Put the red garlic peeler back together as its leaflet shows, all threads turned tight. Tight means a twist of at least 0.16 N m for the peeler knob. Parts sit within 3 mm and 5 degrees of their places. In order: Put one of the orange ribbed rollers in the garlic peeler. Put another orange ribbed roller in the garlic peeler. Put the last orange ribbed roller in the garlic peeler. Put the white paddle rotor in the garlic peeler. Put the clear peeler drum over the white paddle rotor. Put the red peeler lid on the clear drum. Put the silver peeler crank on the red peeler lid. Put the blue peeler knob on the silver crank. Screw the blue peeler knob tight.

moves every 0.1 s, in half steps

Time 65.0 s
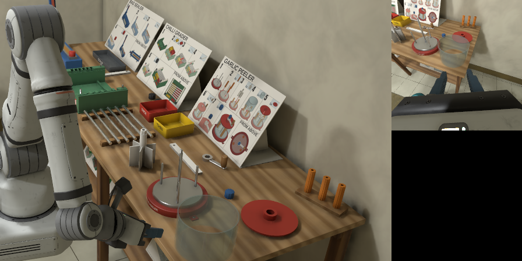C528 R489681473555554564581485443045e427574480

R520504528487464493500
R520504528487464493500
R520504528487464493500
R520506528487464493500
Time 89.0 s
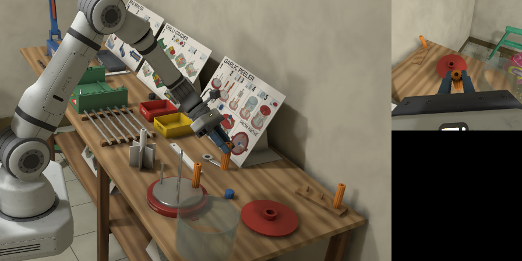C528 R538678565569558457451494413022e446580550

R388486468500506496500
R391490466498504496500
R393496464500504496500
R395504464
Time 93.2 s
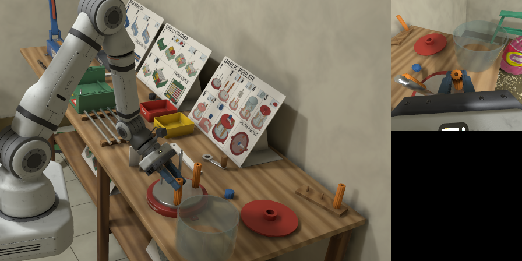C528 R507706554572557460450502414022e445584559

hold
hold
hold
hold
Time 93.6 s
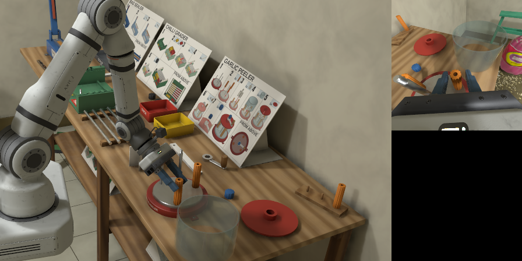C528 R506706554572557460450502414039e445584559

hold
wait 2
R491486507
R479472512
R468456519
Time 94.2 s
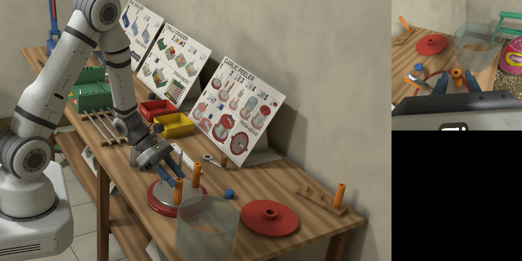C528 R503702555572557460450502414039e442582558

R464450519
R471450511498502502500
R484452497496504502500
R508456477494506503500
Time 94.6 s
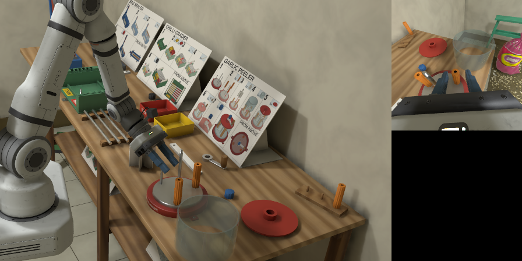C528 R498692557570557457448500414039e432575552

R530460461490508503506
R554464461490506503500
R573468472492500501500
R591468492496494500500
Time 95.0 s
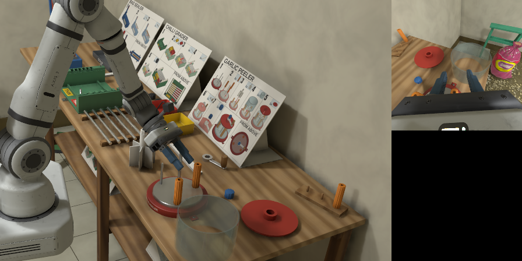C528 R511684550568556452446493416045e433573546

R601470511498490498500
R606472526498488496500
R606478532501486494500
R605486534501484494500
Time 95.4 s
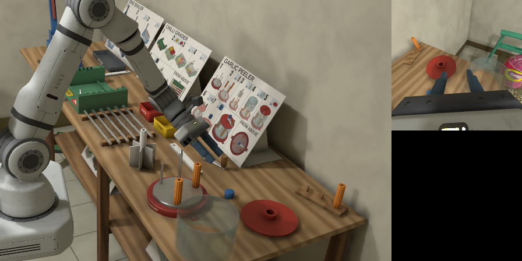C528 R533679554573554458453494412045e440575545

R608492532500484496500
R608502532502484496500
R608512528502484498500
R608518526502484498500
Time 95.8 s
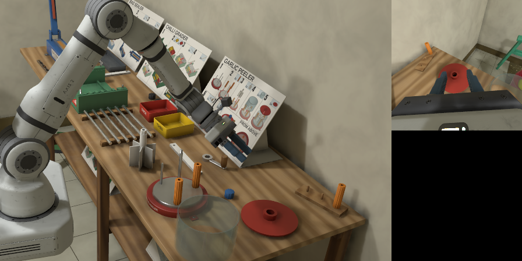C528 R555679560578553466463495407045e451582547

R608522524502484498500
R608522524502484496500
R608522524502484496500
R606522524502482496500
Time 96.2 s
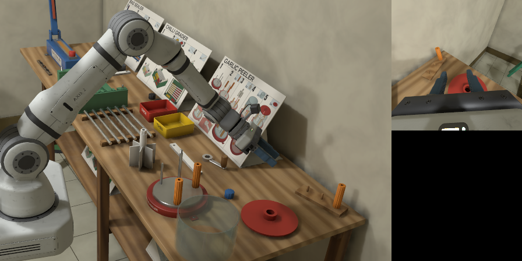C528 R578684565582552475473497404045e465592548

R606522524503482494500
R608520524503480494500
R608522526503478494500
R606524524502478496500
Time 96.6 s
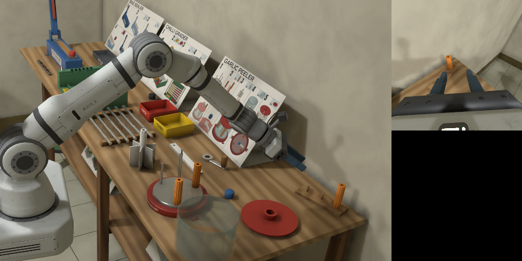C528 R601688569586549487487498401045e477605548

R602528521502478496500
R591532516502480496500
R575534513502484496500
R553530509
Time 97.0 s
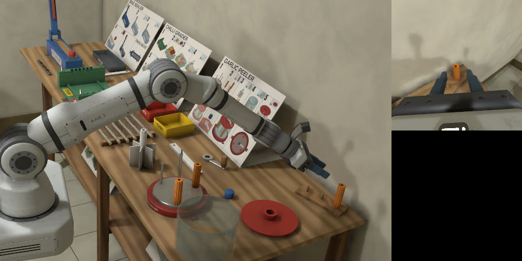C528 R619694571588547498498499400045e488621547

R533524507502496498500
R516514503
hold
hold
hold
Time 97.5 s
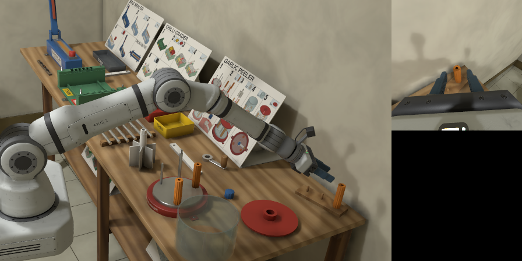C528 R622697572588547499499500400045e491627547

R514512501
R528524501
R538538499
R542538502
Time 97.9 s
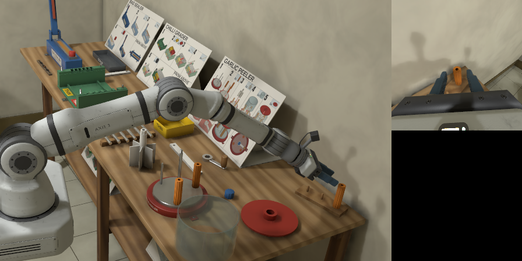C528 R627701572588547499499500400045e494635547

R540534502
R536530501
R528522501
R520518500
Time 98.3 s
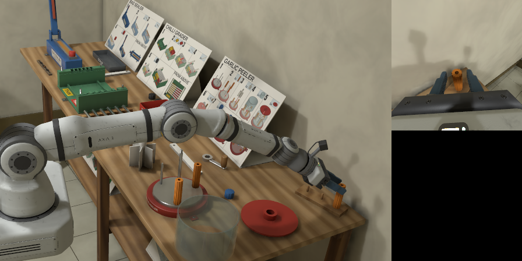C528 R634708572588548499499500400045e498651547

hold
R504502500
hold
R500500500500500498460
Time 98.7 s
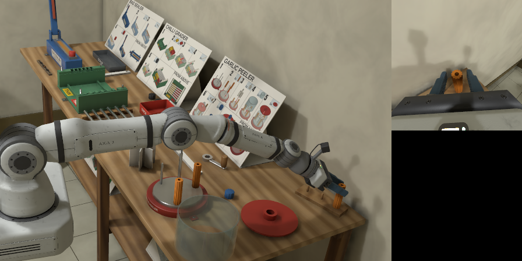C528 R635709572588547499499500400045e498655547

R500500500500500498460
R500498500500500500460
hold
R500500500500500500465
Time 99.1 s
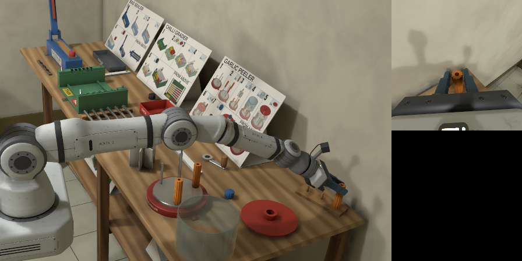C528 R635709572588547499499500400026e498655547

hold
hold
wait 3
R500482500
R500464500
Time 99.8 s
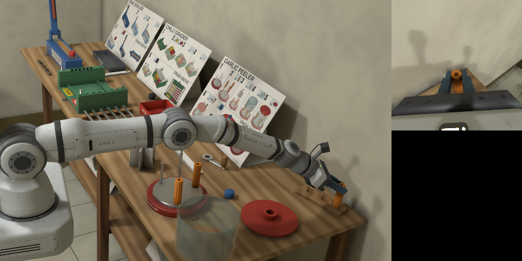C528 R635708572588547499499500400023e498655547

R498448500
R496448500
R485446507500502504500
R468450515499508508500
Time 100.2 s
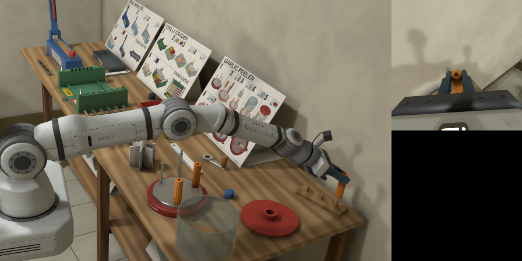C528 R634698572588548499499500400023e497646547

R443458527499514512500
R421472535499518516500
R402480537497520516500
R392484534497520514500
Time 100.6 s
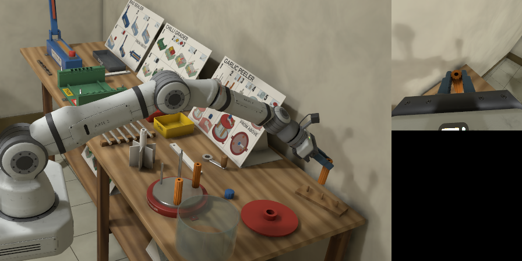C528 R619691579582556489487499401023e489629553

R387484532497520512500
R387484530497518510500
R387486528497516508500
R387488526497516506500
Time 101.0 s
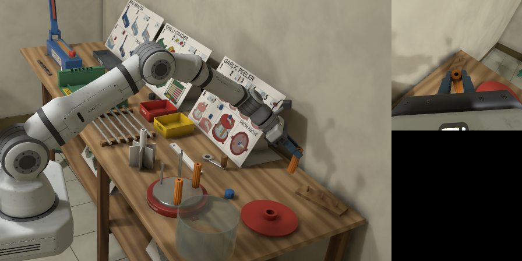C528 R596688586577560478475496403023e478612559

R385488524498516504500
R386488522498514504500
R386490520498512502500
R386490516498512500500
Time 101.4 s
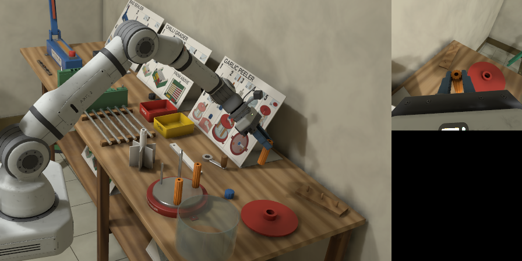C528 R572686591573561470466494406023e465600562

R384492512498512500500
R383492507498510500500
R383492503498510498500
R386492500500510496500
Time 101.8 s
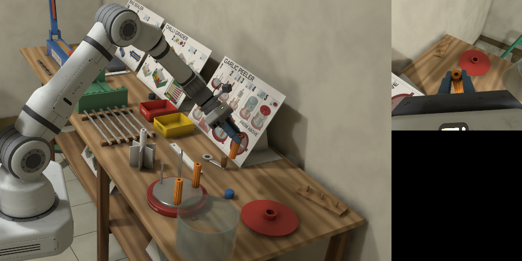C528 R548684592572560464460494409023e453591564

R386492496500510496500
R384492489499508494500
R385494481499508492500
R388494476499508492500
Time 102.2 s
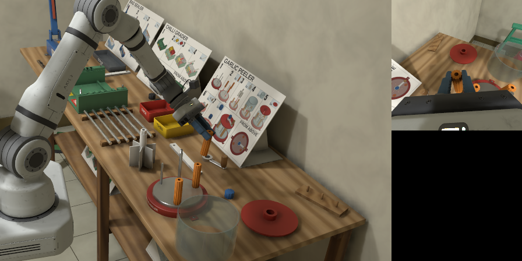C528 R524682591573556461455496411023e440583563

R390496470499508492500
R393496464499506490500
R405496461497506490500
R421498461497506490500
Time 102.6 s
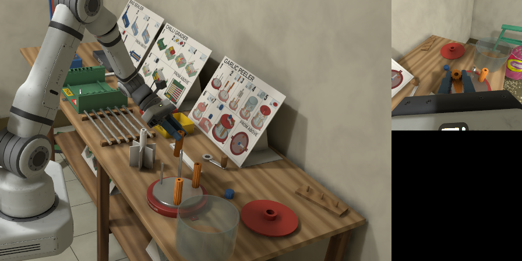C528 R502681584575551457451499413023e429578561

R443500469497504492500
R462500476
R481500486
R494500495
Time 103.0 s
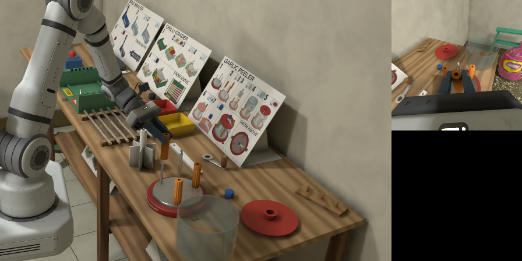C528 R493681579576547456450500414023e425576560

hold
R500500502500500498500
hold
hold
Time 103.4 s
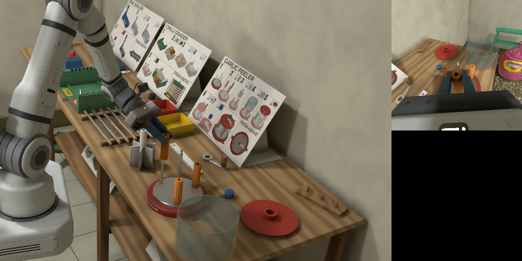C528 R493681579576547456450500414023e425576560

R500504502496500504500
R501508506489500507500
R503510508485500509500
R503510506485500509500
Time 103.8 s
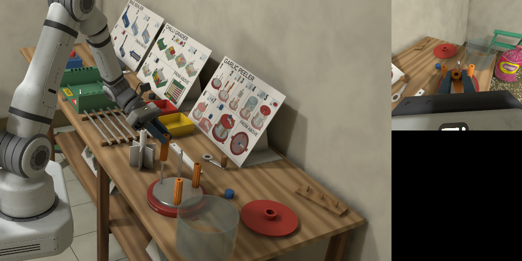C528 R494683580574547452450492414023e426578562

R502510504491500507500
R502510504496500504500
R502512502
R500512500
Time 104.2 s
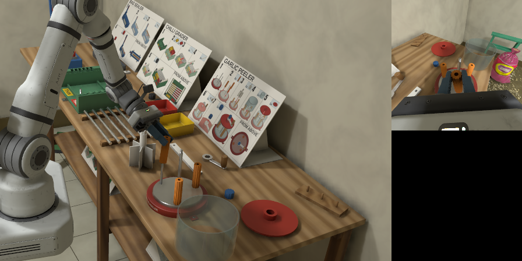C528 R494685581573547450450487414023e428580565

R498508496
R495504491
R493504489506500497500
R493502487515500491500
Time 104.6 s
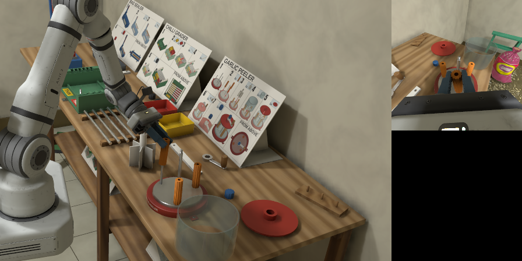C528 R493686580574547451450490414023e427580565

R493502487517500490500
R495504491515502491500
R496504496
hold
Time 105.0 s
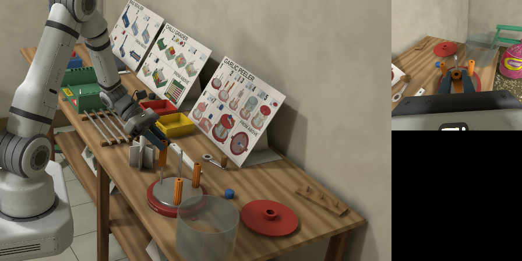C528 R492687578576547456449501414023e427579564

R500500500
hold
R500502500
R500516498
R500534498
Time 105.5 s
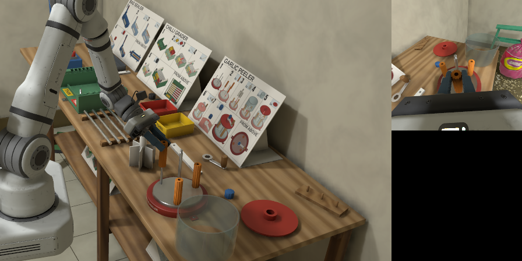C528 R492689578576547456449502414023e427579565

R500550500
R500556500
R498554498
R498548498
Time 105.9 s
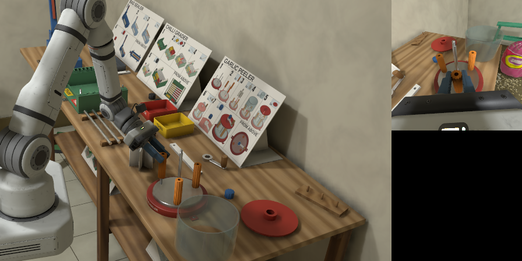C528 R492700578576547456449502414023e431586573

R498534498
R498522498
R500510498
R500504498500500500517
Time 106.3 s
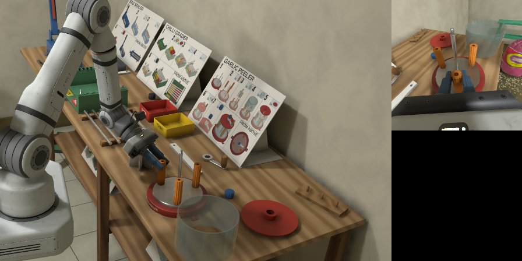C528 R492705578576547456450502414023e433590577

hold
hold
hold
hold
hold
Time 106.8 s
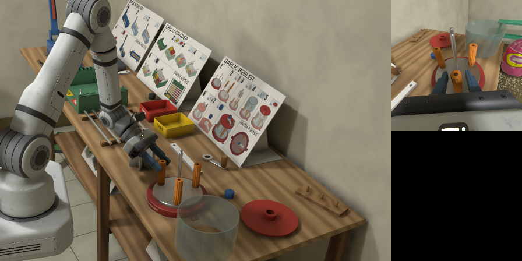C528 R492705578577547456449502414040e433590577

R487488507
R477474514
R464460523
R457454528
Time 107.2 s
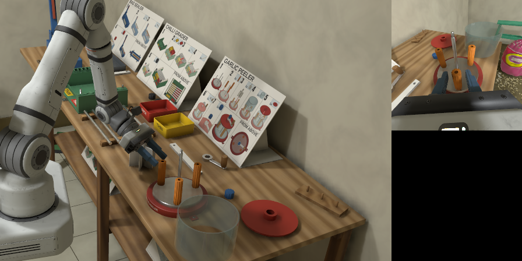C528 R488701580577547456450502414040e429587575

R452454544502496504500
R449458558503490508511
R447464574503484512500
R444470583503480512500
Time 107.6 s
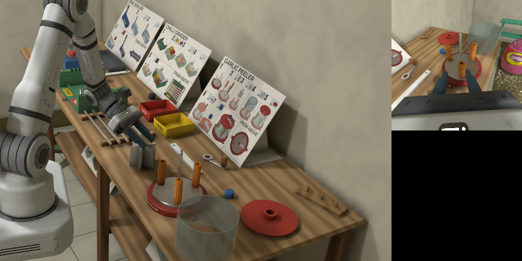C528 R477692592577552462455501410040e419581570

R443472591503478512500
R443474591503476510500
R448482584503476508500
R455494574503478508500
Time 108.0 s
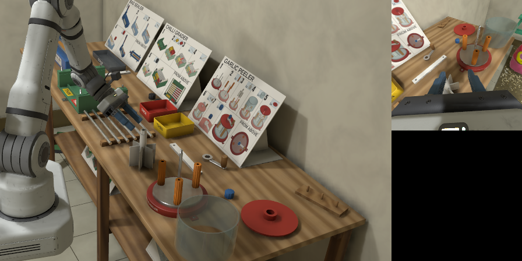C528 R465686611578558476471500404051e411579569

R470504560501482506500
R484512543502486504500
R500518522502490502500
R509520509
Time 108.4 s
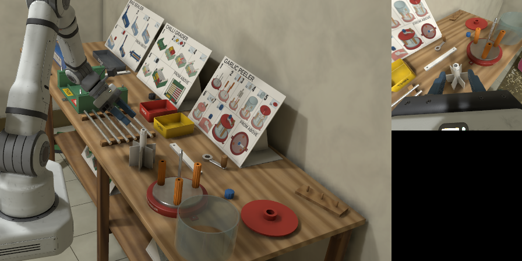C528 R461688620578561485481500402051e409580571

R510514501500498502500
hold
hold
hold
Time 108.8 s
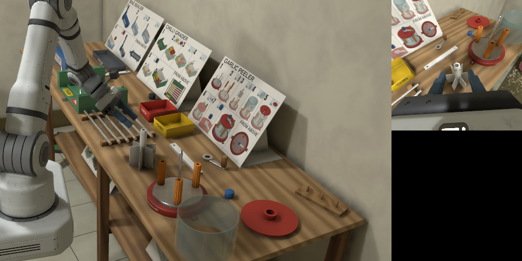C528 R462690620577562486482500402051e410581572

R510514497
R523530494
R531542493
R533546493
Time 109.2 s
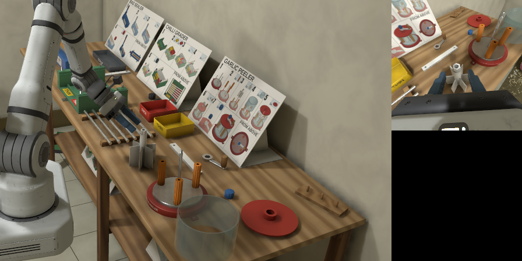C528 R466695620577562486482500402051e412583576

R531542493
R527536492
R523526494
R516520495
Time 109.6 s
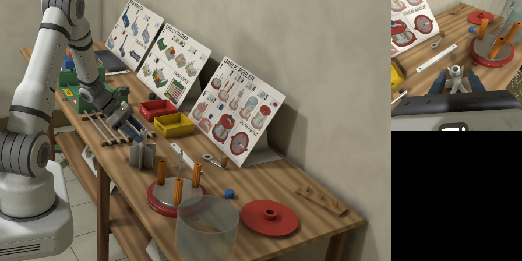C528 R472703618577562486482500402051e416587580

R510512499
hold
hold
R498498500500500500460
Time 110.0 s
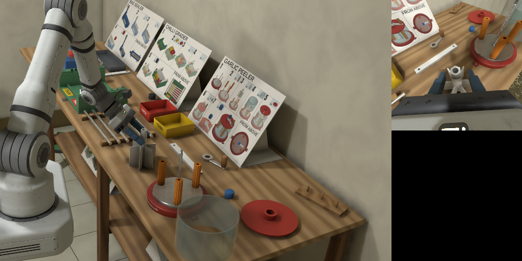C528 R474705618577562486482500402051e417588581

R498498500500500500460
R500500500500500500460
R500500500500500500462
hold
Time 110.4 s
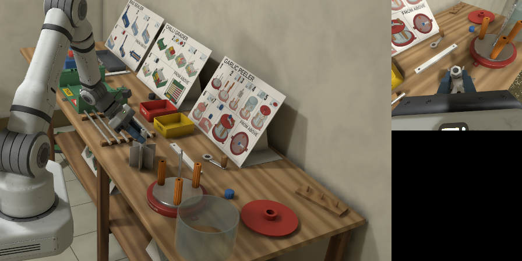C528 R474705618577562486482500402024e417588581

hold
hold
hold
R500484500
R500466500
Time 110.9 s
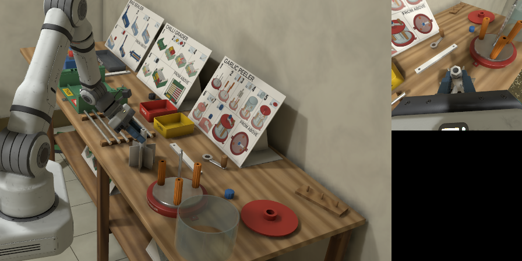C528 R473704618577562486482500402023e417588580

R504450498500502500500
R509442495500504498500
R524434484500510498500
R539430469500518500500
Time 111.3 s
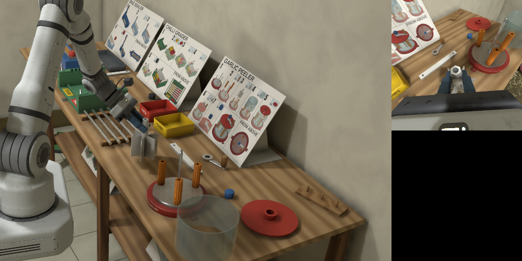C528 R476692617577561483479500402023e417582573

R552426459500522500500
R557426453500522498500
R557424451498522498500
R557424449498524500500
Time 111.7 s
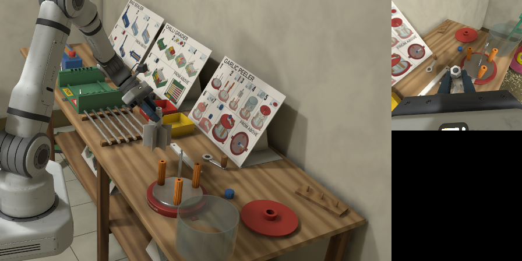C528 R487677607573561471464500407023e420576562

R557426449500522500500
R553428449500522498500
R545434452500518498500
R538444459500516500500
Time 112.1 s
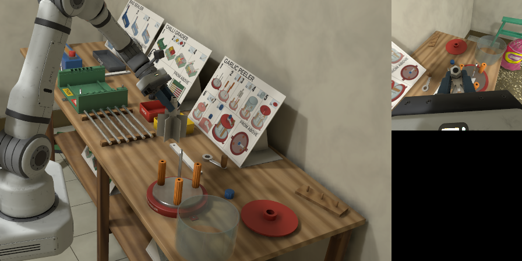C528 R498662596568562460450500414023e422573553

R529460470500510500500
R520474480500508498500
R509486491
R502494498
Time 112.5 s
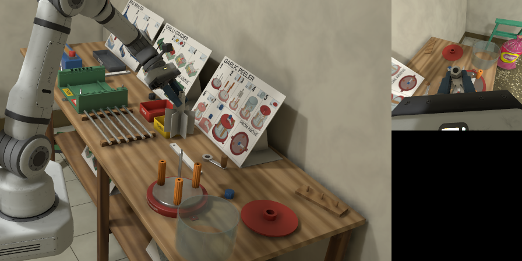C528 R502656591566561456444500417023e422571550

hold
hold
R501500486498500500500
R503500470
R506500454496500500500
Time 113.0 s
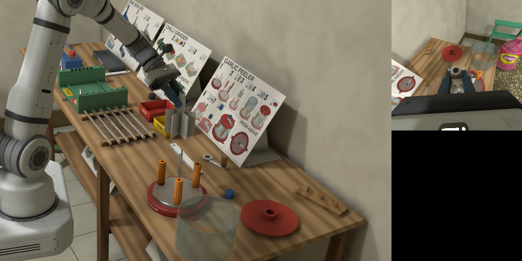C528 R503656588566561456444499417023e422571548

R507500444492500499500
R507502442490500497500
R505504446490500497500
R504508456
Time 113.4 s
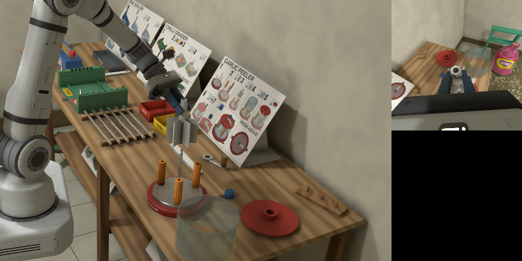C528 R504656577567557452445495417023e421569543

R503512468496502500500
R502512482
R501512494
R500508496
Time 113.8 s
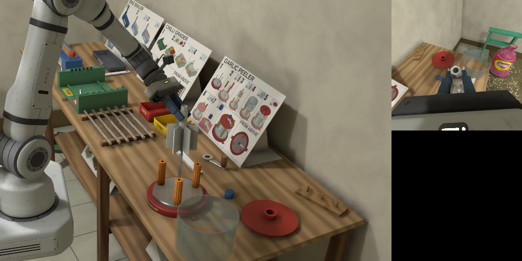C528 R505659573566556451444494418023e422569543

R501504494
R501502490506500501500
R501504490512500503500
R501506490514500503500
